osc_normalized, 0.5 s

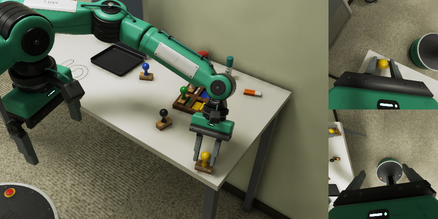R 577 35 337, 0 0 -100, 0 -100 0, 110. L 771 335 48, 4 -51 -86, -100 -7 0, 37. Camera 952 -249 774, -35 66 -67, 89 45 -1

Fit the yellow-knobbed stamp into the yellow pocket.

[0.000, 0.000, 0.000, 0.000, 0.000, 0.000, -1.00, 0.000, -0.008, -0.013, 0.013, -0.004, -0.006, 0.99]
